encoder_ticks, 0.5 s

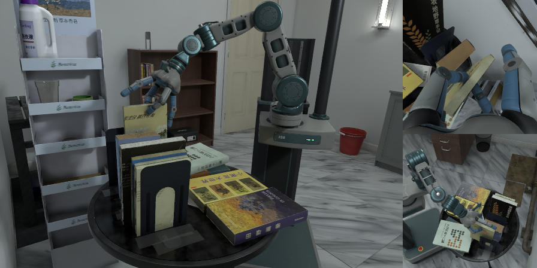R joints 5 79 16 104 -28 26 73, 420 -486 278, 46 -42 -78, -72 -69 -5, 11, tips 0 -17 155, 97 0 156, 0 13 153, -98 0 155. Torso joints 535. Camera 1321 -129 508, -93 -18 -31, -20 98 3
2106,2944,2228,3227,1735,2349,2881,11,0,-17,155,97,0,156,0,13,153,-98,0,155,535

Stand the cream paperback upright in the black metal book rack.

2136,2865,2359,3157,1774,2281,2872,0,0,2,144,97,0,156,0,-19,126,-98,0,155,535
